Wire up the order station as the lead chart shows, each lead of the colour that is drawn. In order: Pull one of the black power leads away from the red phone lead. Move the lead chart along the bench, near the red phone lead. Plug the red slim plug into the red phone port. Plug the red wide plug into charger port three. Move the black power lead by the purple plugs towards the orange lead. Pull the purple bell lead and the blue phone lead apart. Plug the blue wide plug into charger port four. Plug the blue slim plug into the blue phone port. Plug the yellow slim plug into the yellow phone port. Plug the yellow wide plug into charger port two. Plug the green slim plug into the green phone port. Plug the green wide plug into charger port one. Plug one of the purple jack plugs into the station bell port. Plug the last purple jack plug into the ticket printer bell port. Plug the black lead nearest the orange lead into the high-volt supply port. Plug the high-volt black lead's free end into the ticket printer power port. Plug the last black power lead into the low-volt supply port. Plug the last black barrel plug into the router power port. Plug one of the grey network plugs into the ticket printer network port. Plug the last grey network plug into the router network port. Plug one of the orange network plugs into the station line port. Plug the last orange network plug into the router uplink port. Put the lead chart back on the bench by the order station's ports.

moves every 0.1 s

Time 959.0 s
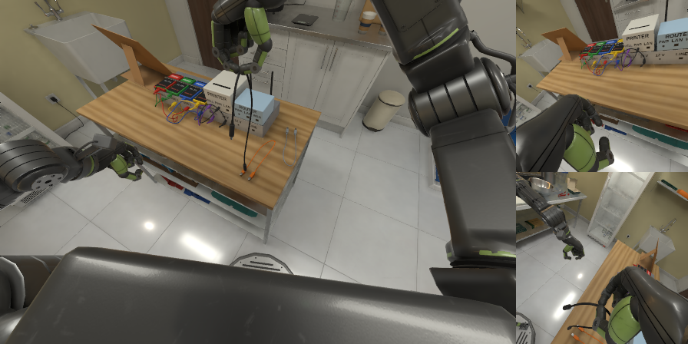C556 R489540331494598484407500536000t518535607i520549607m506545564r490543557l478542552e571537309 L415599320524597508532500405009t518470606i518436608m506457574r490460566l478460559e367552228 E507557

hold
hold
hold
hold
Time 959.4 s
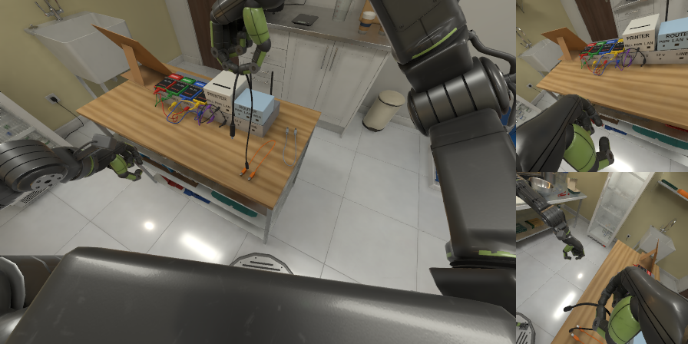C556 R489540331494598484407500536000t518535607i520549607m506545564r490543557l478542552e571537309 L415600320524597508532500405009t518470606i518436608m506457574r490460566l478460559e368552228 E507557

E501499
E508485
E519460
E530437
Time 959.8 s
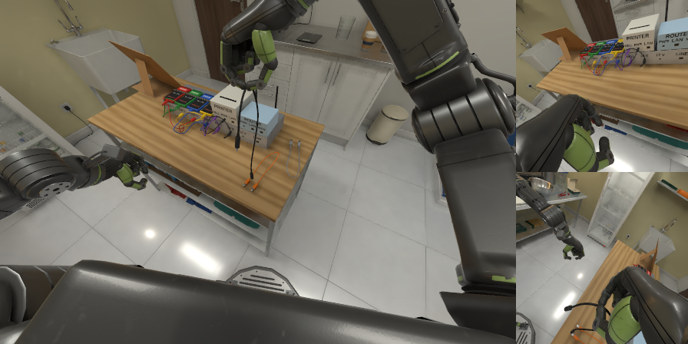C551 R493541329493598484409500541000t518535607i520549607m506545564r490543557l478542552e574539304 L419601322525597507528500404009t518470606i518436608m506457574r490460566l478460559e367553233 E510552

E533432
E525449
hold
hold
